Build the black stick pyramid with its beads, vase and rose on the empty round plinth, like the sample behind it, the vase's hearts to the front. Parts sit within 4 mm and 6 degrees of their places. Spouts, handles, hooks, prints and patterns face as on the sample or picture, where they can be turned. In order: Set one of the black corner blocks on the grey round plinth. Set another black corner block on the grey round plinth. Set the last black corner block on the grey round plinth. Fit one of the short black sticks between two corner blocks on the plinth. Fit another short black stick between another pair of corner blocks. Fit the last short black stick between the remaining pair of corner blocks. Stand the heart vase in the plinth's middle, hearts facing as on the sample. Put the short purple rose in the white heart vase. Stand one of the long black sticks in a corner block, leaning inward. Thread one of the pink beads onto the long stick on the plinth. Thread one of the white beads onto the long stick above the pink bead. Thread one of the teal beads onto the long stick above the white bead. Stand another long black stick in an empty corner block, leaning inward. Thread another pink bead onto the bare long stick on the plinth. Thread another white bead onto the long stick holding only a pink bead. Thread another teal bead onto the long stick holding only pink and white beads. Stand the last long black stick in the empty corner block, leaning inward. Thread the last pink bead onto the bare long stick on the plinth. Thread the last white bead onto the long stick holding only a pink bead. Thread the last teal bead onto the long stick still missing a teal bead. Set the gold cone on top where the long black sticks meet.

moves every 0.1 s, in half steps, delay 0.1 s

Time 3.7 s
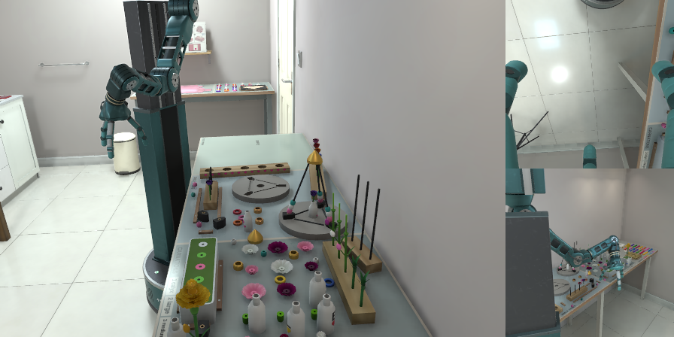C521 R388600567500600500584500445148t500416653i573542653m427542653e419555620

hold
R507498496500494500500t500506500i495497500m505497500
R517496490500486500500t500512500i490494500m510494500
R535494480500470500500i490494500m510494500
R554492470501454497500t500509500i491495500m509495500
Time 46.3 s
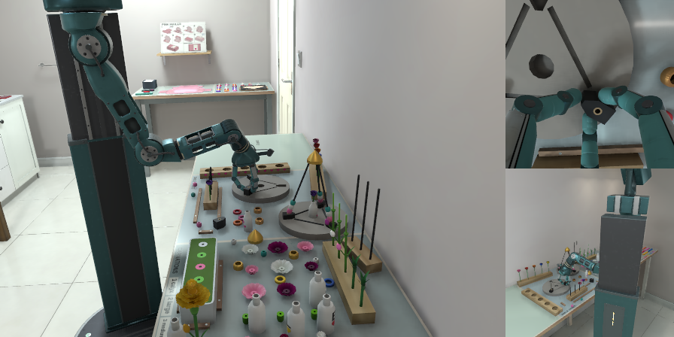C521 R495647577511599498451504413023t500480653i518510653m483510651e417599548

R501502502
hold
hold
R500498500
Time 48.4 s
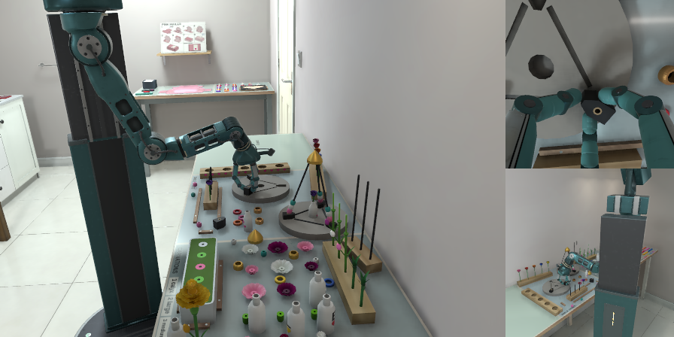C521 R496646577508600494450499413023t500480653i518510653m483510651e419598549

hold
R497502499
R499502498
hold
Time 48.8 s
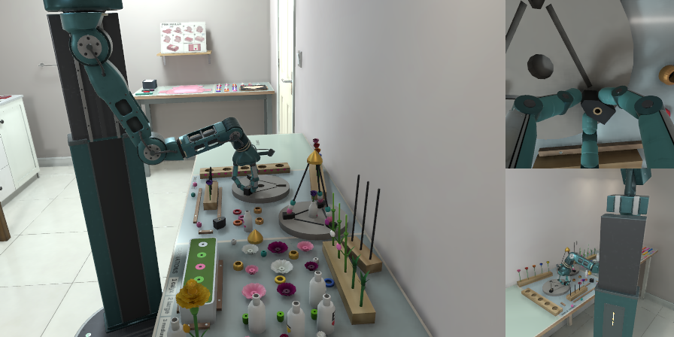C521 R495647577508600494450499413023t500480653i518510653m483510651e419598549

R502500499
hold
R501502502
hold
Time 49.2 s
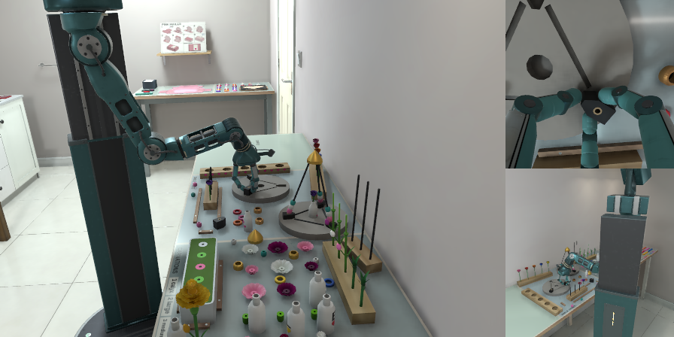C521 R496647577508600494450499413023t500480653i518510653m483510651e419598549

R500500500
hold
hold
R499502498
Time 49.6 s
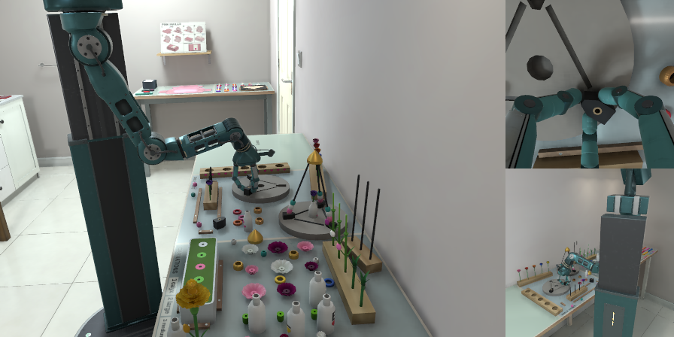C521 R496647577508600494450499413023t500480653i518510653m483510651e419598549

R499504498
R500504500
R500504500
hold
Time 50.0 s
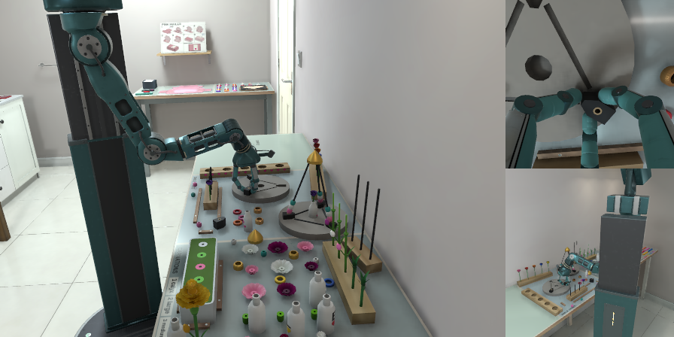C521 R495648577508600494450499413023t500480653i518510653m483510651e418598549

hold
hold
Ri499499500m500500501
Ri499500500m501500500
Rt500499500i501500500m499500500
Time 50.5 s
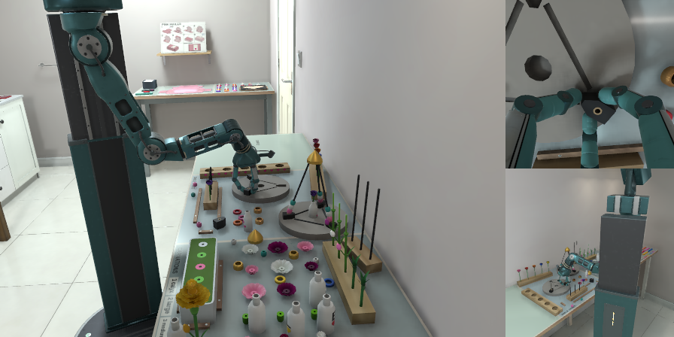C521 R495648577508600494450499413024t500480653i518511654m482510652e418598549

Rt500498500i501501499m499500499
Rt500497500i502501499m498501499
Rt500496500i503501500m498501500
Rm498501500
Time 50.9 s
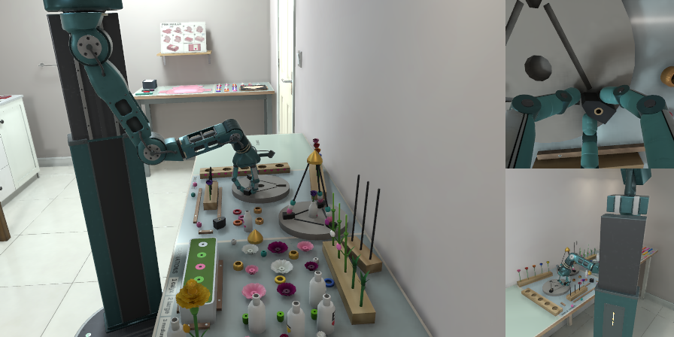C521 R495648577508600494450499413028t500478653i520512653m481511652e418598549

Ri502501500
hold
Ri500500499
Rm499500501
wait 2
R500492500t500498500i501501500m498501500
R500482500
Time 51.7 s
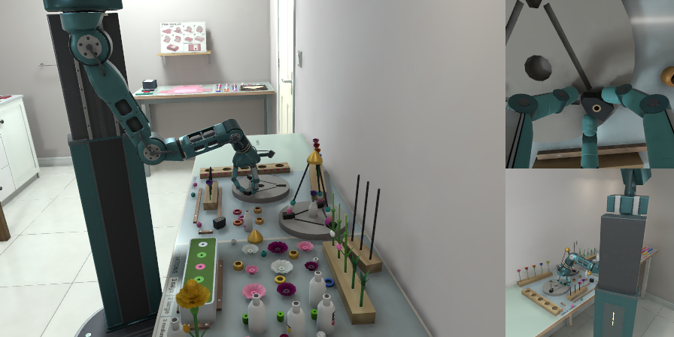C521 R495648577508600494450499413032t500476653i522512652m479512653e418598549

R500468500
R500458500499496498500
R501462497491480496500
R501474493483462494500
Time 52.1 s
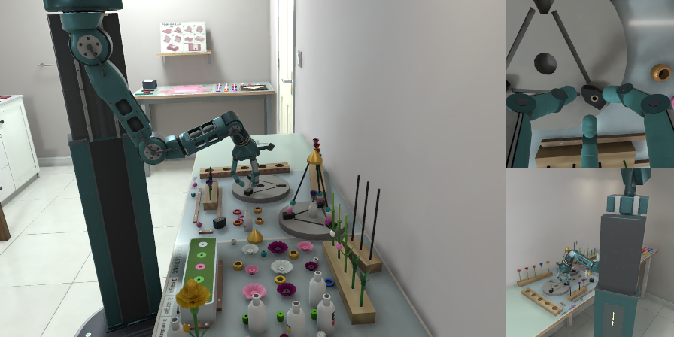C521 R496641577509599494453499412036t500474653i523513652m477513652e419598549

R504482486476452490500
R506486478475448489500
R507492471476446490500
R508498466475446491500
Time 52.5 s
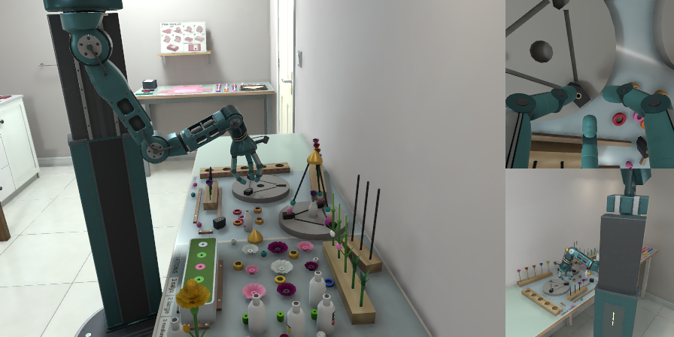C521 R497637573521596482487485402036t500474653i523513652m477513652e421597550

R508500461475446491500
R507502459476446490500
R507506459475446491500
R507506459475448491500
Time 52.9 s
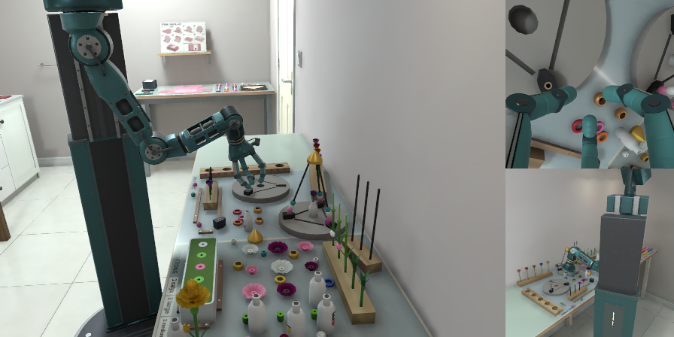C521 R499637564537590477525466409036t500474653i523513652m477513652e420597549

R507506459475446493500
R505506460475446493500
R505506460475446493500
R505504460475446493500
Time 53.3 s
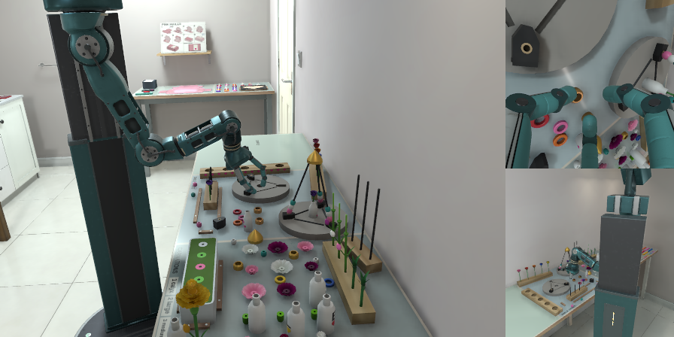C521 R500638556551583478555449434036t500474653i523513652m477513652e418598546

R504502461475446496500
R502502462475446496500
R500502463475444496500
R498500464476444498500
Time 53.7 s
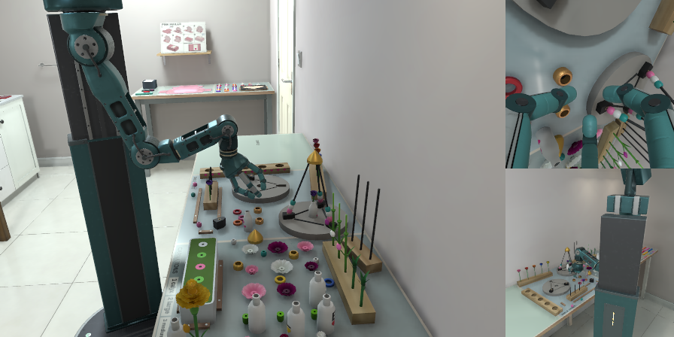C521 R501639547562578487573437471036t500474653i523513652m477513652e415599544

R494500464477446499500
R490500466476446502500
R485502469475446505500
R480502472476444507500
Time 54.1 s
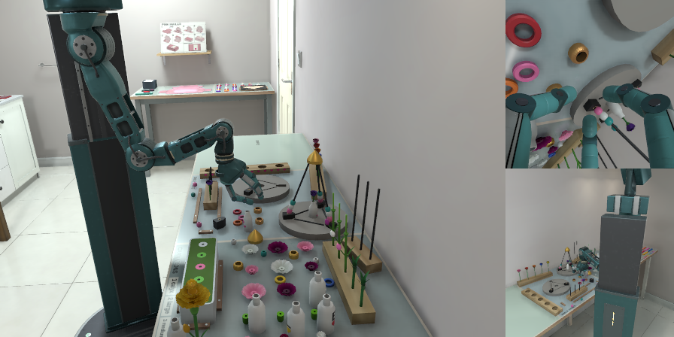C521 R500639540564577500576436514036t500474653i523513652m477513652e413600542

R475502475476446511500
R470502475476446514500
R467502477477446515500
R463502479478448517500
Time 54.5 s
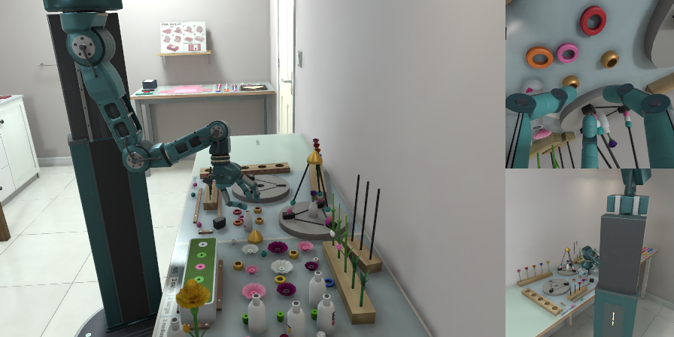C521 R494639534555583511566449555036t500474653i523513652m477513652e410601541

R460498481479448519500
R458496482478448522500
R458494482478448522500
R457492485477450524500
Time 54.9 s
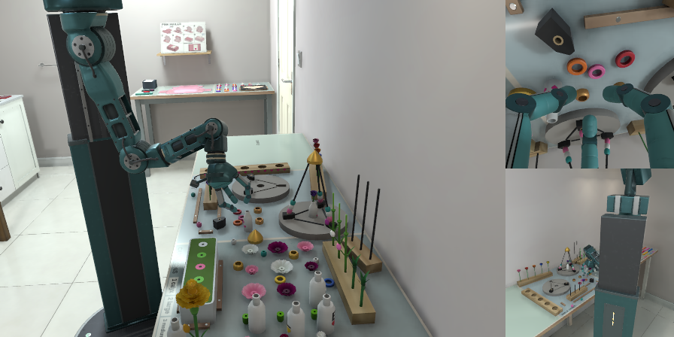C521 R484639530537592515545469584036t500474653i523513652m477513652e408601540

R460492486477450524500
R464496488478450526500
R472502491479452528500
R479506496481456527500
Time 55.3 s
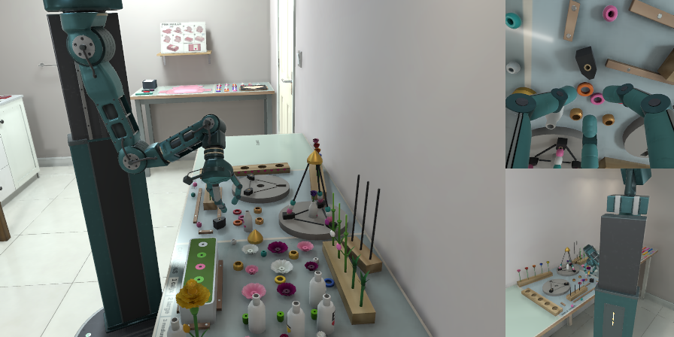C521 R475638527514599508514490599036t500474653i523513652m477513652e407602541

R487508498486466519500
R496508500491478512500
R498504501
R500500500498498501500
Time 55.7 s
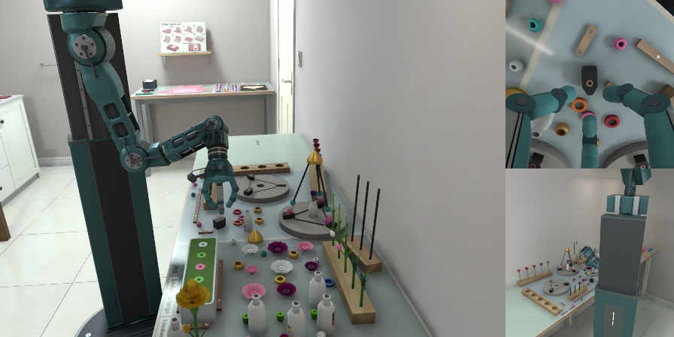C521 R473640526500600500492500600036t500474653i523513652m477513652e408601542

hold
R500500500
R500502500
R500514500500498500500
R498528501500496500500
R498536501
